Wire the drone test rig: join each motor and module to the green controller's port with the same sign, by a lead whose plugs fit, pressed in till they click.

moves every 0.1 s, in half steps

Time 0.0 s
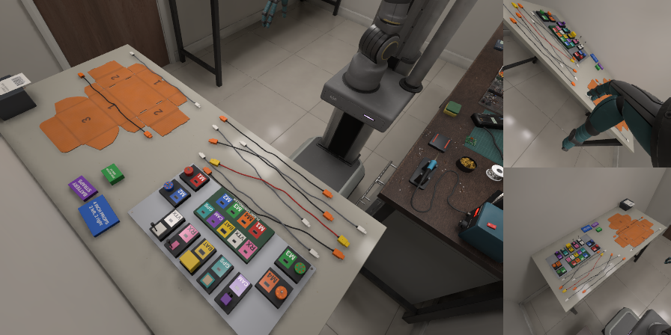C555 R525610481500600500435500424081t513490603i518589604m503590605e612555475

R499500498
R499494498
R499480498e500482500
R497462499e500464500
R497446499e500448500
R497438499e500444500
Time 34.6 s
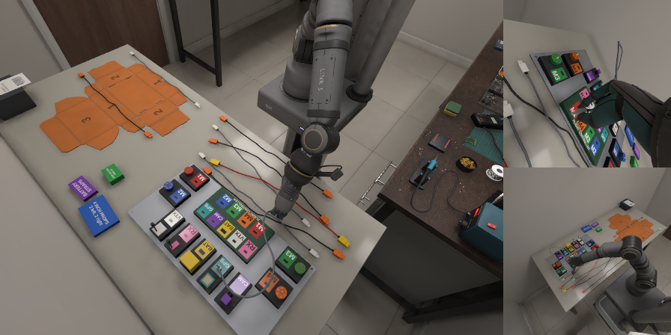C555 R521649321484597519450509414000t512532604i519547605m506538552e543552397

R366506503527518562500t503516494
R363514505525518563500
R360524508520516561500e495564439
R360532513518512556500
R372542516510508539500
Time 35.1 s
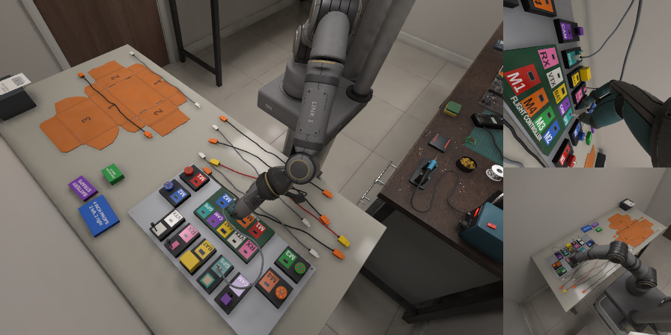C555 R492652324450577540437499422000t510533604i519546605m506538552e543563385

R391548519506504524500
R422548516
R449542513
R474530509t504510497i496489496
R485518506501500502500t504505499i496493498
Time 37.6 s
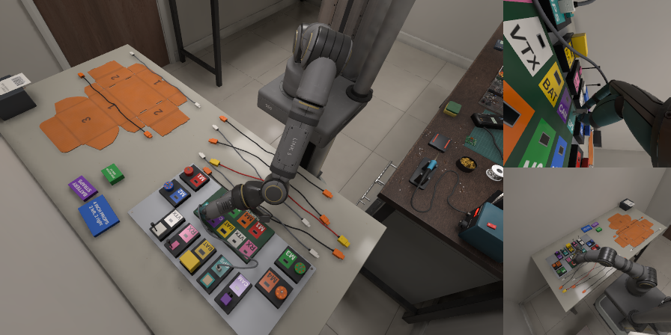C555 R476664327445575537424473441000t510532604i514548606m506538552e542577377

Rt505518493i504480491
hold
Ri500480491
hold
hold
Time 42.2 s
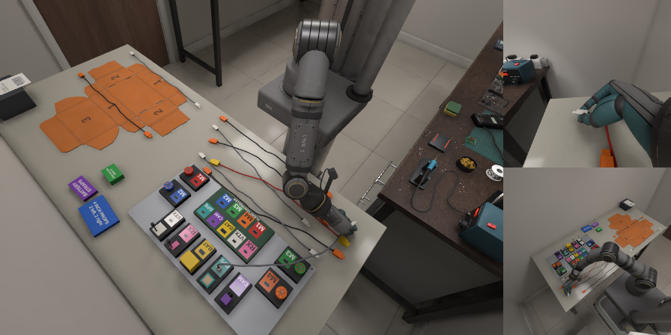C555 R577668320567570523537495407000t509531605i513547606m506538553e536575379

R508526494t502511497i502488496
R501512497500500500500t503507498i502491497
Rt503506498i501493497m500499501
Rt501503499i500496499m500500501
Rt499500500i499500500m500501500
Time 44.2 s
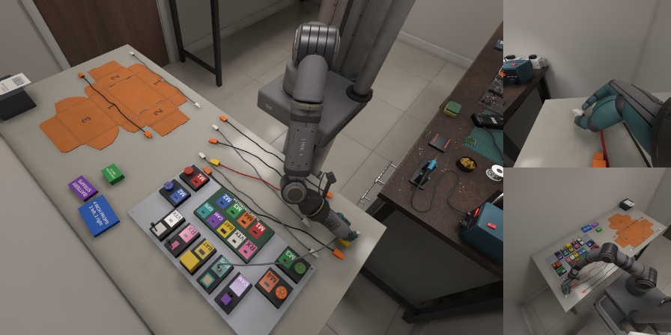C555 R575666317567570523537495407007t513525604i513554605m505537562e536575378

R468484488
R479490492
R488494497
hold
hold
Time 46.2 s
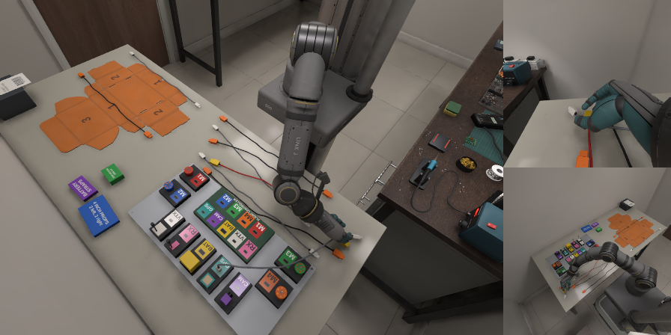C555 R570664315567571522537495407007t513525604i513554605m505537563e535575379

R497496503497526503500t500501500i500499500m500500499
R498496505498536505500t500505499i500495499
R501498506499540507500t500499501i500502501m500500501
R501498506499542507500i500502500m500500501
R502500506499542507500
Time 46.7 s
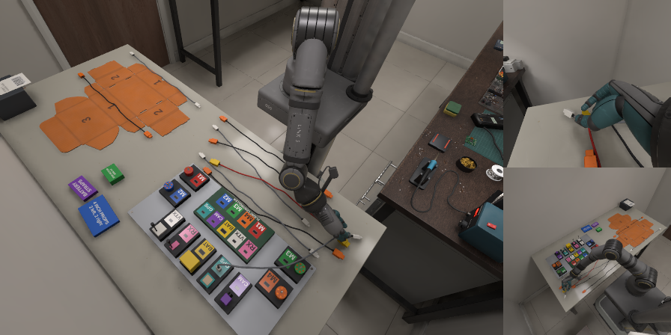C555 R571664315568573505513494401005t513527604i513552605m505537563e535568383

R504500505499542507500
R511504504501540508500
R517508504501534508500
R525514502502524504500
R530518500
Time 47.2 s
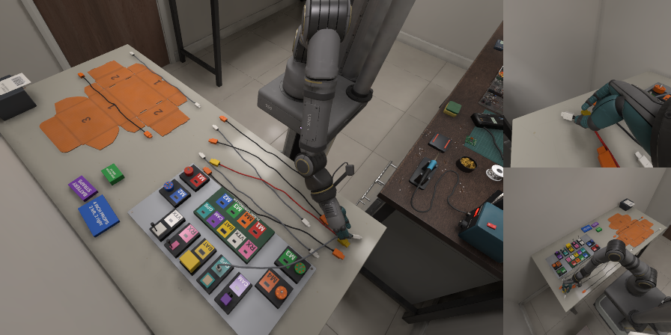C555 R573665315563577487487494401006t513526605i513553605m505537563e540564385

R532522497
R527524497
R519522498
R508518499
hold
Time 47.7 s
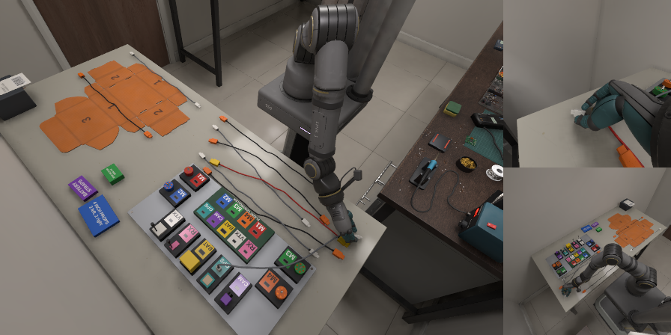C555 R579670315563577486485495401006t513526605i513553605m505537563e543568382

hold
hold
R498498501t500504500i500499501
Rt500506500i500497501
Rt500506500i500495500
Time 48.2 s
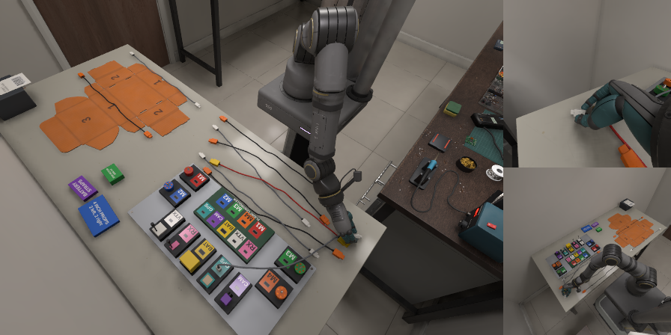C555 R579671315563577486485494401004t513528605i513552606m505537563e543568381

Rt499503500i500494500
Rt500507497i501492497m500500499
Rt501513495i502487495m500500497
Rt502518492i503484492
Rm500500497
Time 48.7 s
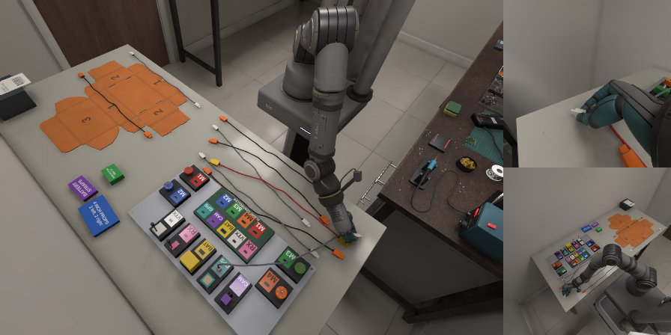C555 R579671315563577486485494401000t512531604i513547605m505537560e543568381

Rt503518493i503484493m500500497
hold
Rm500500497
hold
hold
R496486502502502504500m500500498
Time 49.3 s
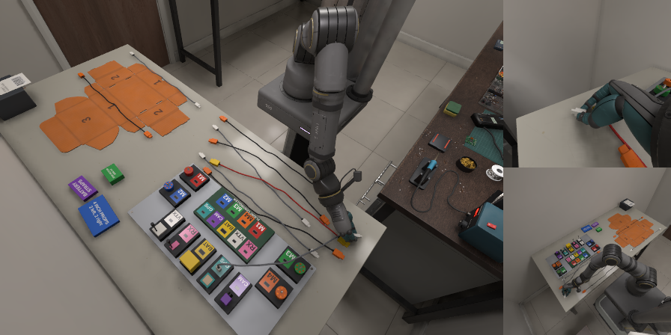C555 R579671315563577486485494401000t513532604i514548605m505537556e543568381

R492472501505504507500
R479450502513510514500
R462438503522516521500m500500498
R444434502528520529500
R430438504530522535500
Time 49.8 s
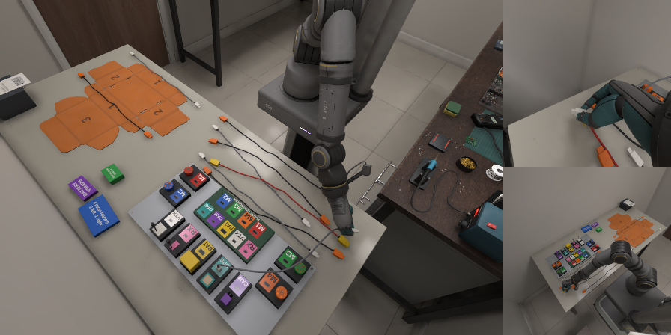C555 R572661315551586491476504403000t513532604i514548605m505537553e544558389

R419446504532520538500
R410452504531520541500
R399458504532518545500
R389464506533516551500
R379468507535514555500
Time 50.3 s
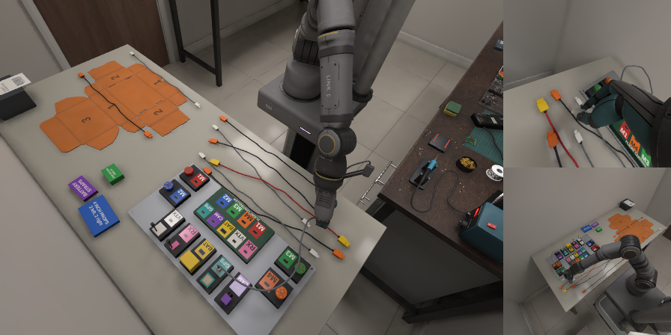C555 R551652317521598508460516410000t513532604i514548605m505537553e541552397

R369474509533514560500
R362480509530512563500
R358486509528512564500
R354494511524512566500e505526467
R352500512522512567500
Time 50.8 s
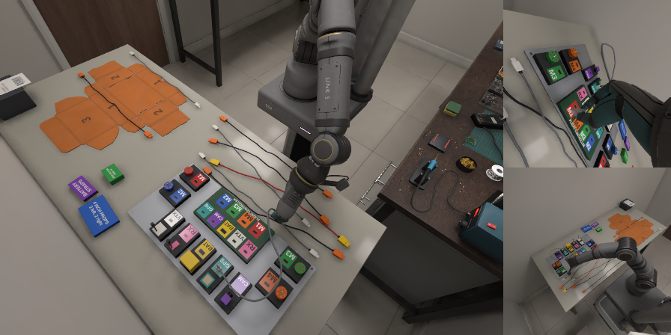C555 R521648319479594528445512417000t513532604i514548605m505537553e542554394

R351510514518512566500
R352516516517510565500
R353528518515508559500
R356536521512508554500
R372546521508504538500
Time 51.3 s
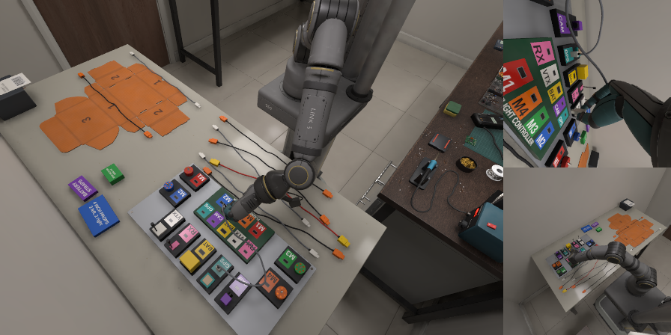C555 R489652323446573541437496423000t513532604i514548605m505537553e542564385

R390552524503502523500
R422552521502500510500
R447544519
R472528510
R485516506
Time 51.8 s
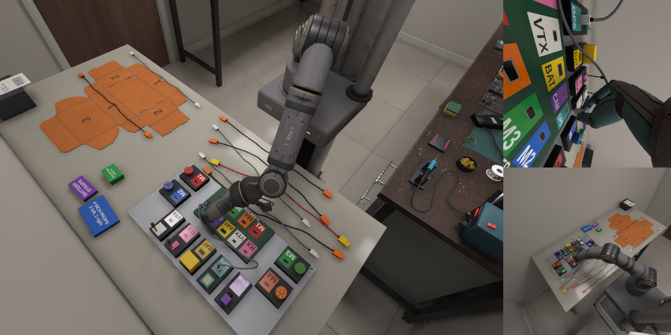C555 R476661326441569542437492423000t513532604i514548605m505537553e539572379

R494506502
hold
hold
hold
R500504504496500500500
R501506506493500499500
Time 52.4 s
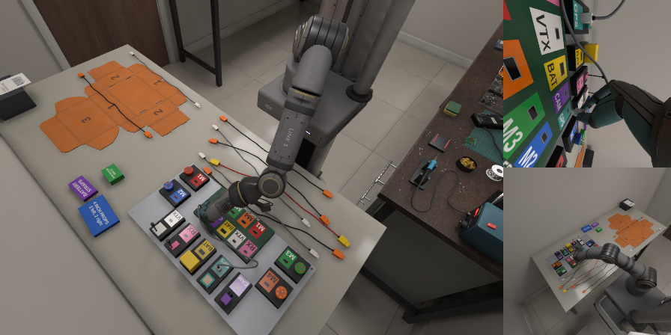C555 R475662327441569541437492423000t513532604i514548605m505537553e539573379

R501508506493500499500
R499506503
R498508501497500499500
R498508501498502501500
R499508503494502502500
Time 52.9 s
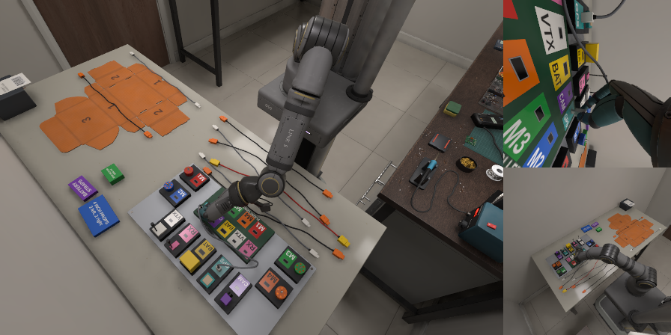C555 R475663327441571539436489424000t512532604i514548605m505537553e539573379

R499508503493504505500
R499508503
hold
hold
hold
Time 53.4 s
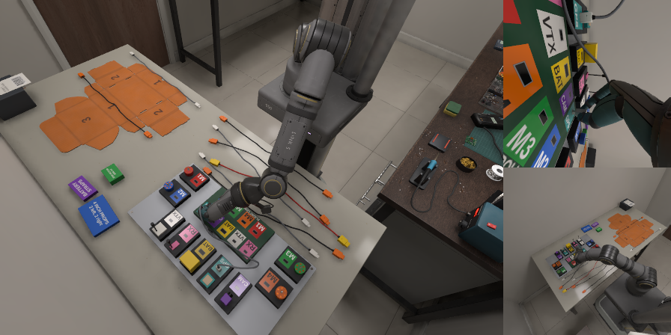C555 R476664327440570538436486425000t511532604i514548605m505537553e540574378

R495500504
R495494504
R494490502501498493500
R496488502503496486500
R497490499
